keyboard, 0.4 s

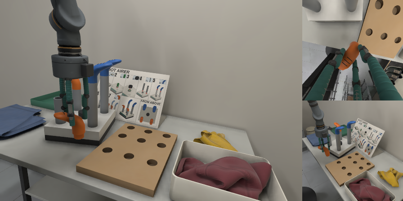R -230 255 556, 2 100 1, 78 -2 62, 50. Base. Camera 430, 2 30 95, 100 -8 0

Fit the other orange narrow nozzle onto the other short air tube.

> a65 r64 w59 e27 x10
